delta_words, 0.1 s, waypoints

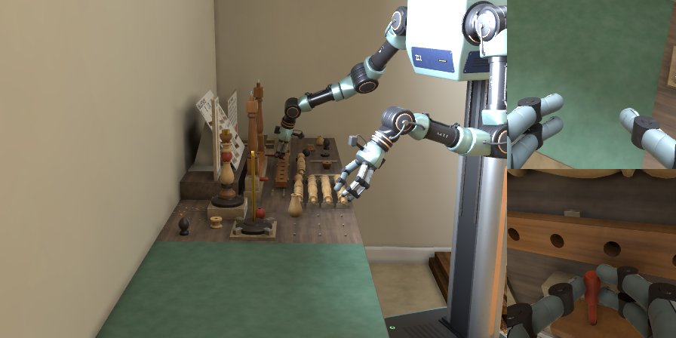R 100 613 2500, -25 91 34, -3 34 -94, 8, tips 0 -13 145, 12 12 147, -12 13 146. L 235 473 1512, -62 77 -16, -25 0 97, 51, tips 0 35 145, 12 -34 147, -12 -34 147. Base. Camera 681, 0 26 96, 100 1 0

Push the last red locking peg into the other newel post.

R left 3 up 1 tipaway 0 close 8t500524487i500481491m500482492 L right 0 open 1t500500500i500500500m500500500 B500500500
